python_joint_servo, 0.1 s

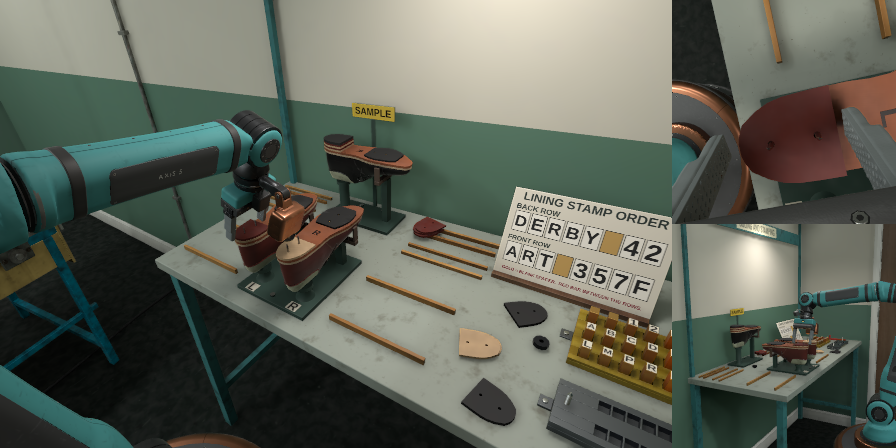R joints 13 -18 117 21 81 88, 479 -18 174, 9 34 -94, 97 -25 0, 83. Camera -123 -499 611, 78 34 -52, 36 -93 -7
arm.servo_j([0.232, -0.317, 2.034, 0.362, 1.419, 1.541])
arm.gripper.move(0.083)

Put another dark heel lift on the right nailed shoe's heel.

arm.servo_j([0.254, -0.299, 1.963, 0.360, 1.474, 1.552])
